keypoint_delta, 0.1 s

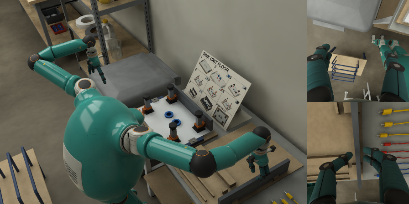R 340 1173 879, 4 100 -1, 48 -2 -88, 25, tips 0 -21 146, 12 20 147, -12 20 147. L -434 1082 1579, 0 100 0, 63 0 -77, 126, tips 0 75 145, 12 -74 147, -12 -74 147. Base. Camera 2158, -6 64 77, 100 9 0

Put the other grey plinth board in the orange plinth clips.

R500503501502500495498500503t500500500i500500500m500500500 L500500500 B500500500
